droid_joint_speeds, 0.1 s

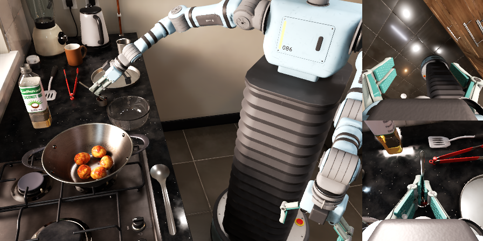R joints -24 75 66 44 -25 61, 317 -743 75, 46 -55 -69, -79 -61 -4, 5. L joints 63 0 41 0 -104 0, 552 212 115, 0 0 -100, 0 -100 0, 120. Torso joints 421. Camera 1098 182 793, -67 -42 -61, -54 84 1

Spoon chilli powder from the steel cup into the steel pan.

[1.43, -0.37, -0.79, 0.63, -1.14, -2.00, 1.00, 0.01, 0.00, -0.02, 0.00, 0.01, 0.00, 0.00, 0.000]
